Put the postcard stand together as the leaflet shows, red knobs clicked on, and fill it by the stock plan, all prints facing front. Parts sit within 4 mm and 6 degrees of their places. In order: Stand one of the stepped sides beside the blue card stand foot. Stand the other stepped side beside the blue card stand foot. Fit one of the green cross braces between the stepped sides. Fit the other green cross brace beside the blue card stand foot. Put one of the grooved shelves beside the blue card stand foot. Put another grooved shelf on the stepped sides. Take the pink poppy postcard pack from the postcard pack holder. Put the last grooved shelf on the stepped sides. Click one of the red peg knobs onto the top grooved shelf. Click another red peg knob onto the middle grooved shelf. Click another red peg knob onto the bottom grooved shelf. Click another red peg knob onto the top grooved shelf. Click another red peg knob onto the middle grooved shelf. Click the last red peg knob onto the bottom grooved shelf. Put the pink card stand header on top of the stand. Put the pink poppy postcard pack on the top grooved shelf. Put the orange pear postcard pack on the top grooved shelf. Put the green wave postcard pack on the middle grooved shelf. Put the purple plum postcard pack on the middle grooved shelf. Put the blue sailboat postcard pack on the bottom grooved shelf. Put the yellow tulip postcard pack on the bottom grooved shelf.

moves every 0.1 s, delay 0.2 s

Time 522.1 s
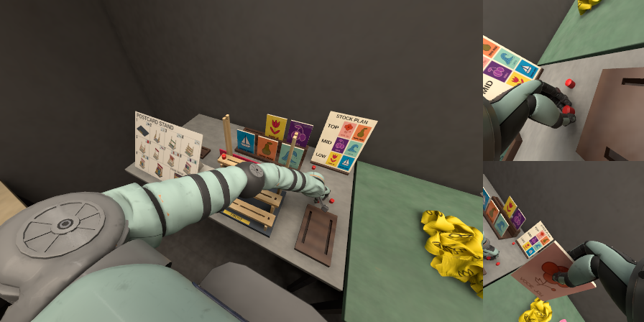C546 R625537289504599516523483596003t513531605i521546606m506547606e626525192 L583659346500600500414500448013t513474605i521449605m505448605e502577314 E528544

Lt502489497i499501499
L497495499t501492498
L497490499500501500500t501492498i499503499m500505498
L498485498
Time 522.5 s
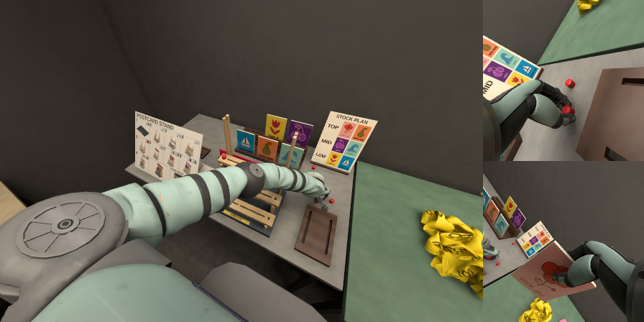C546 R625537290504599516523483596003t513531605i521546606m506547606e626525192 L583658346500600500414500448011t513472605i520449605m506448606e502576315 E528544

L498481499t500492498
L498480499e498482512
L498481499
L498485499
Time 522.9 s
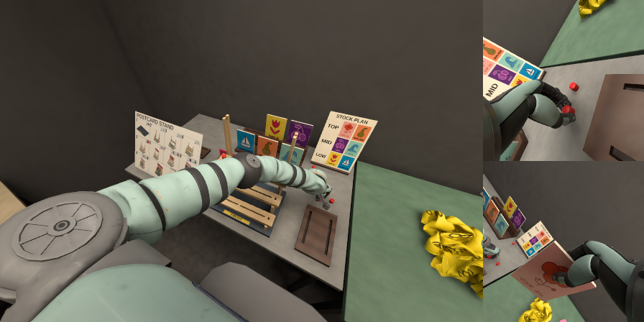C546 R625537289504599516523483596003t513531605i521546606m506547606e626525192 L583652346500600500414500449011t513472605i520449605m506448605e500570320 E528544

Li500504499m499506498
Lt500491497
hold
hold
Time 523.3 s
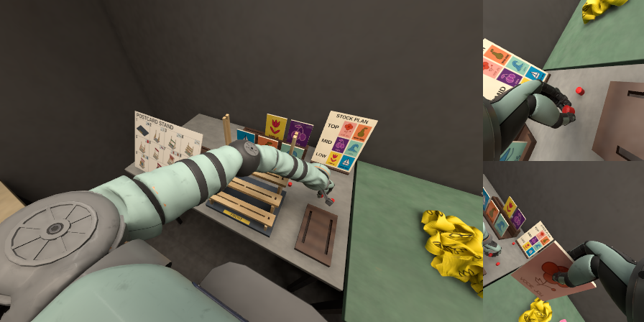C546 R625536289504599516523483596003t513531605i521546606m506547606e626525192 L583648345500600500414500449011t513472605i520449605m505449605e499566322 E528544

L497483499501501500500
L496466498501503500500
L494455497502504500500t501490497i499504499m500506497
L492449496502506500500e488459516
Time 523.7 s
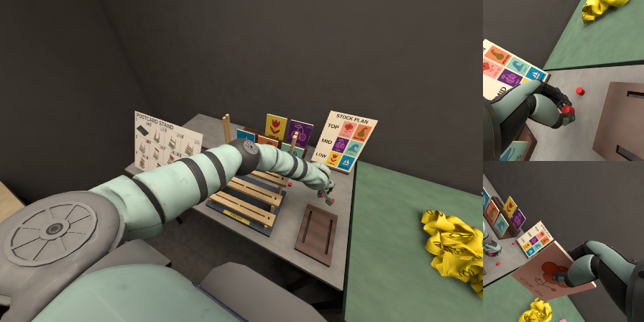C546 R625536289503599516523483596003t513531605i521546606m506547606e626525192 L582643345500600501413500450010t513472604i520449605m505449605e497561326 E528544

L487447493502508500500
L482448491502508500500
L476450490502510500500
L470454488502511500500
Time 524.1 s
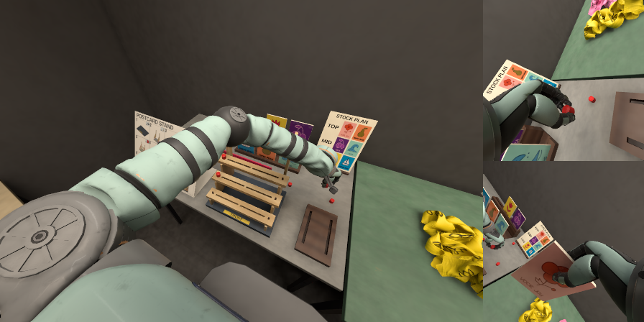C546 R625537289503599516523483596003t513531605i521546606m506547606e626525192 L579622343501600505409503459010t513472604i520449605m505449605e489543333 E528544

L464460487502512499500
L459465485501514499500
L454471484500514499500e455472505
L451477483500514499500e454476502
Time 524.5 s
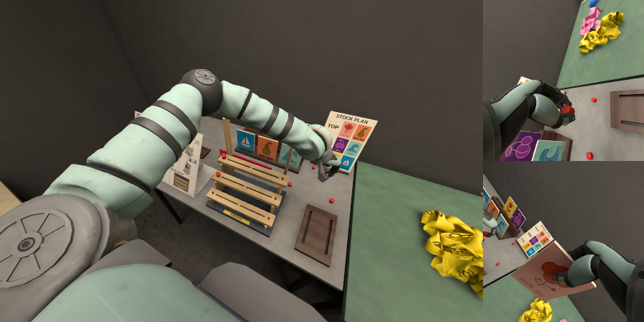C546 R625537289503599516523483596003t513531605i521546606m506547606e626525192 L565603339503600509403506475010t513472604i520449605m505449605e471528339 E528544

L450483482499515499500e451483500
L449488481499515499500e450490498
L448494480499515499500e450493495
L448498480499515499500e453492491
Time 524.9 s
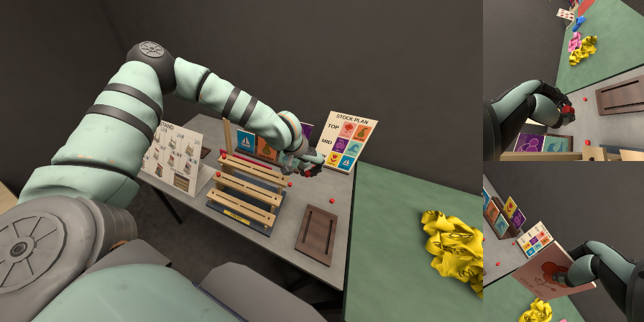C546 R625536289503599516523483596003t513531605i521546606m506547606e626525192 L545594331508599508400508497010t513472604i520449605m505449605e449521339 E528544

L448504479498515498500e454498489
L450509478498516498500
L453515478498516498500
L455521477497516497500t500491498
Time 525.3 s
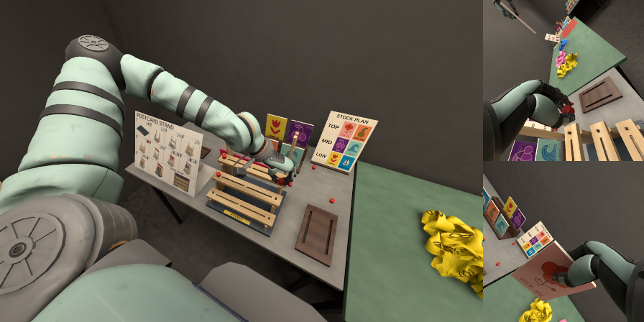C546 R625536289503599516523483596003t513531605i521546606m506547606e626525192 L523594323513599505403512520010t513472604i520449605m505449605e428520334 E528544

L459527478497516497500
L463533480497516497500
L468539482497516496500
L474543484497515496500
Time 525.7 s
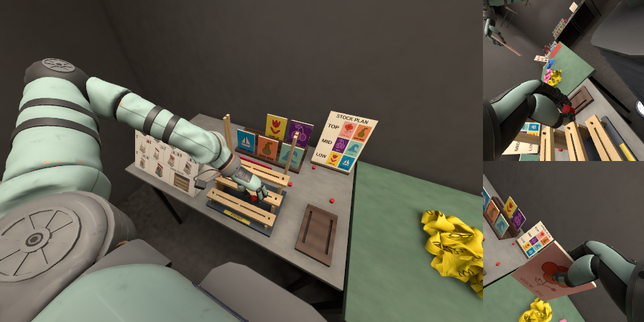C546 R625536290504599516523483596003t513531605i521546606m506547606e626525192 L504605313518598498411517542010t513472605i520449605m505449605e412532330 E528544

L482546488497513496500
L488546492497512496500
L493537495498510497500e505532502
L496526497499507498500e507520503
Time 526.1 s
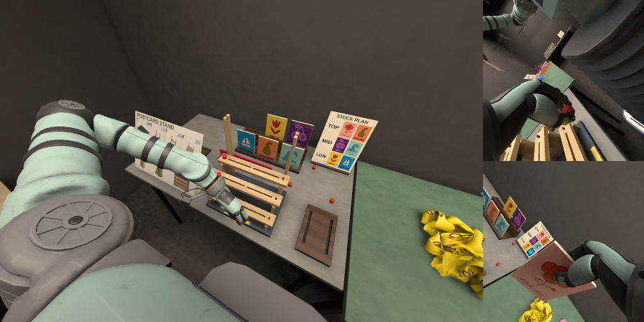C546 R625536290504599516523483596003t513531605i521546606m506547606e627525192 L495625307523597488423525559010t513472605i520449605m505449605e408550328 E528544

L498513499e504509502
Le501504500
hold
hold
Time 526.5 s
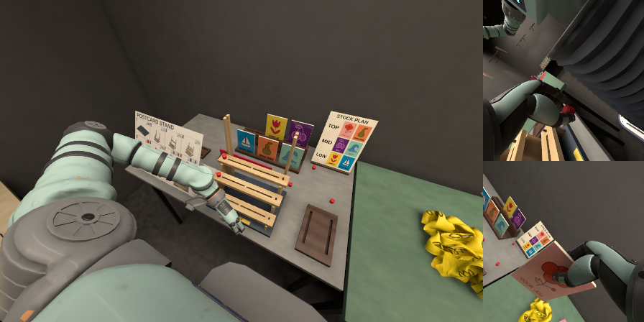C546 R625537290504599516523483596003t513531605i521546606m506547606e626525192 L493635306524596484429528565010t513472605i520449605m505449605e409556329 E528544

hold
hold
L500499500
hold
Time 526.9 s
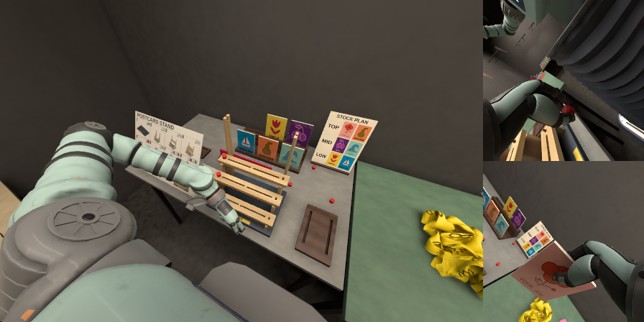C546 R625536290504599516523483596003t513531605i521546606m506547606e626525192 L493635306524596485429528565010t513472605i520449605m505449605e409556329 E528544

L500499499
hold
hold
B501501501
B505506510
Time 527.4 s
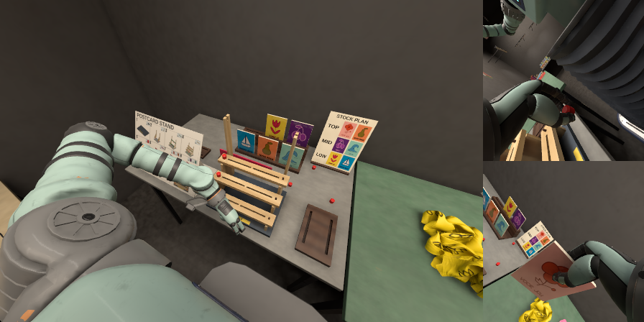C546 R625536290504599516523483596003t513531605i521546606m506547606e626525192 L493635306524596485429528565010t513472605i520449605m505449605e410556329 E528544

B512514527
B520523543
B525530554
B527534559
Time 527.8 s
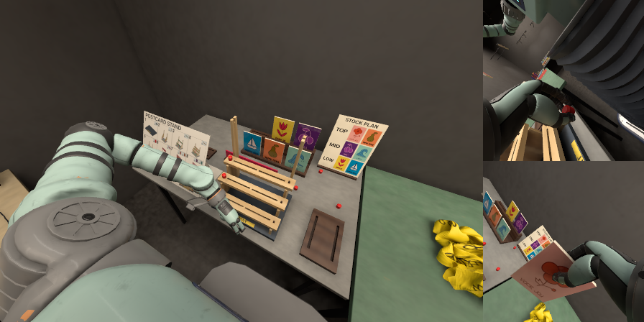C546 R625537290503598517523482596003t513531605i521546606m506547606e625525196 L493634308524596486429527565010t513472605i520449605m505449605e408557332 E528544

B526531555
B521525545
B513516530
B505506512
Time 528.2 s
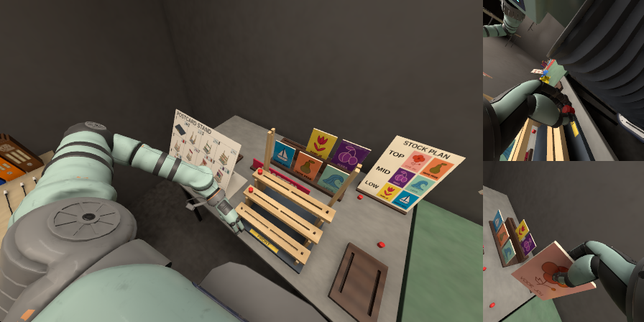C547 R625537289504599515523484596003t513531605i521546606m506547606e627524188 L493635305524596484429529564010t513472605i520449605m505449605e410556325 E528544

hold
hold
hold
hold
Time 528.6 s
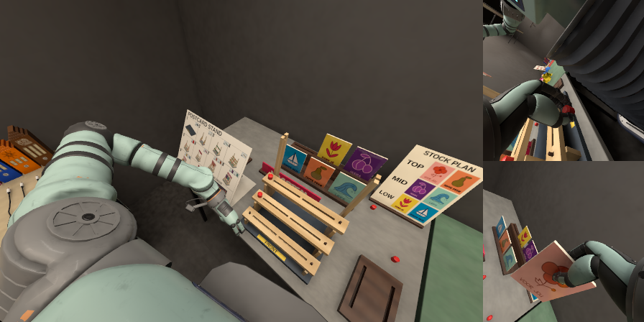C546 R625536289504599517523483596003t513531605i521546606m506547606e626525192 L493634306524596485429528565010t513472605i520449605m505449605e410556330 E528544

hold
hold
hold
hold
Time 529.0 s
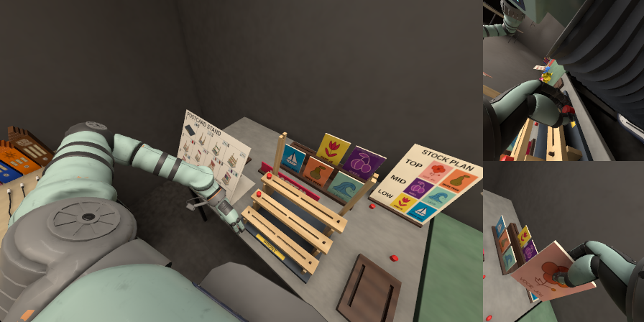C546 R625537290504599516523484596003t513531605i521546606m506547606e627525191 L493635306524596484429528565010t513472605i520449605m505449605e410556328 E528544

hold
L503488502504500500500
L505479508509499500500
L511482518513499500500
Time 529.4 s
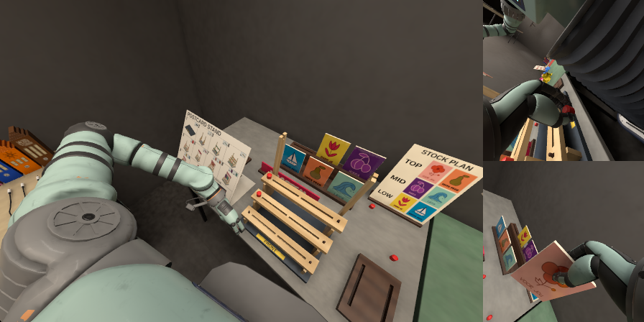C546 R625536290504599516523483596003t513531605i521546606m506547606e626525192 L494633307524596487429526565010t513472605i520449605m505449605e410555330 E528544

L516489526515499501500
L519499527515498501500e523487514
L518508525515498500500e525491514
L513513518512499500500e525496512
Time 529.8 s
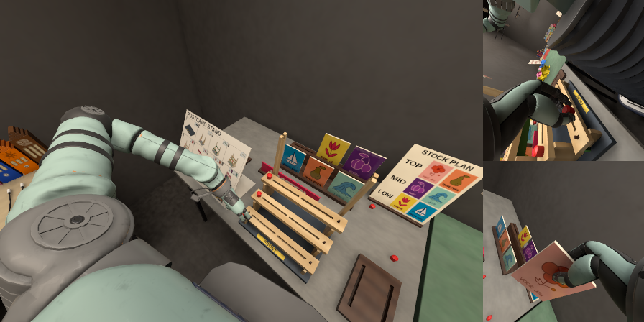C546 R625536290504599516523483596003t513531605i521546606m506547606e626525192 L501629317523597508427511568010t513472605i520449605m505449605e416547333 E528544

L507514510508499501500e520499509
L502509504505500500500e512500505
L500502501502500500500e504499502
hold
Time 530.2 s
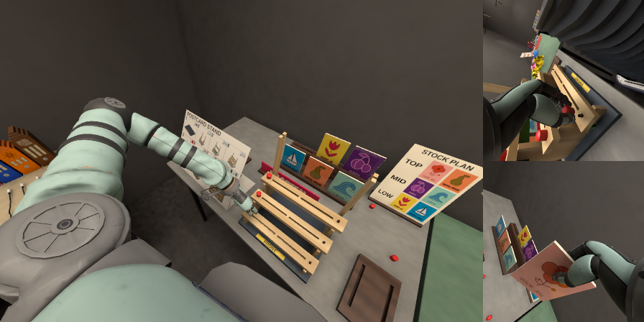C546 R625536289504599516523483596003t513531605i521546606m506547606e626525192 L505634323522595521427502568010t513472605i520449605m505449605e424546337 E528544

hold
hold
hold
L498505499498500501500
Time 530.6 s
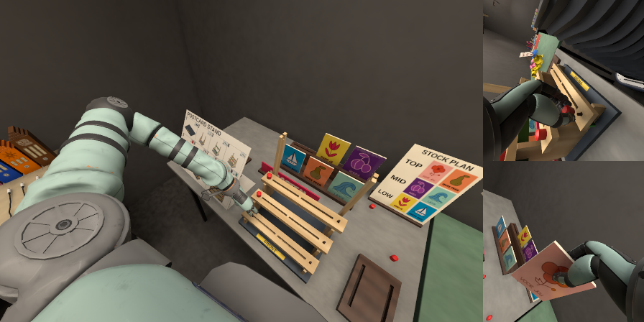C546 R625536289504599516523483596003t513531605i521546606m506547606e626525192 L505634324522595522427502568010t513472605i520449605m505449605e424546337 E528544

L497510500497500503500
L497508500
L499504500
L500501500500499500500
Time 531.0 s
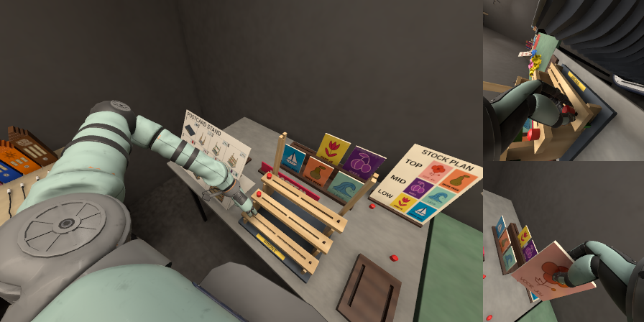C546 R625536289504599516523483596003t513531605i521546606m506547606e626525192 L504638324519596519426502568010t513472605i520449605m505449605e424548337 E528544

L501500501
L502500501500500500500
L501499501
L499499499
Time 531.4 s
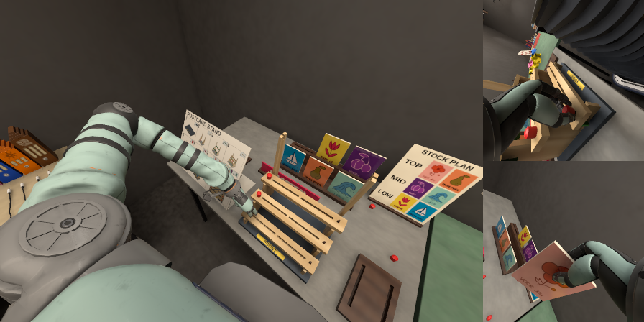C546 R625536289504599516523483596003t513531605i521546606m506547606e626525192 L505639325519596519426502567010t513472605i520449605m505449605e425549338 E528544

L498499498
L499499499
L500500500499500501500
L501500501495500505500t499492498
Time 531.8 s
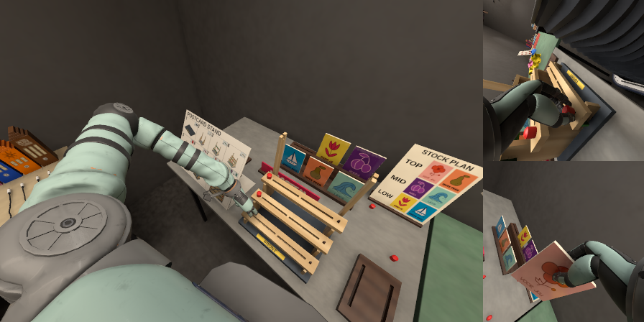C546 R625536289504599516523483596003t513531605i521546606m506547606e626525192 L504639325519596519426502567010t513472605i520449605m505449605e425549337 E528544

L501499501490500509500
L501499502488500511500
L502500502489500510500t501492497i499503499
L501499501493500506500t502493498i499502499m500505498
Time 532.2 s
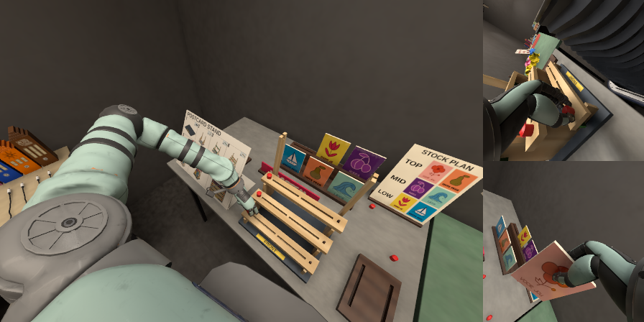C546 R625536290504599516523483596003t513531605i521546606m506547606e626525192 L505639325507600506426501567010t511472605i520450605m505449605e428552339 E528544

hold
hold
Lt500493498
hold
